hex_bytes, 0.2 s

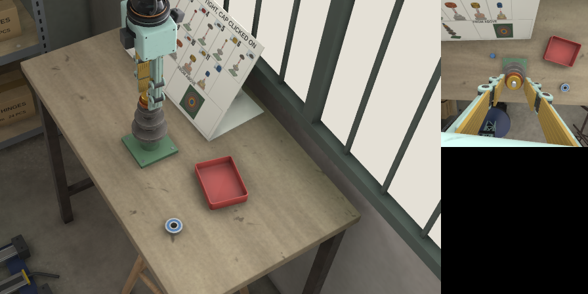R -84 1169 1095, 0 100 0, 47 0 -88, 51. Camera 1379, 6 78 62, 100 -7 0

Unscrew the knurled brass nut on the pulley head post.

7F47FF7FF800800800F02
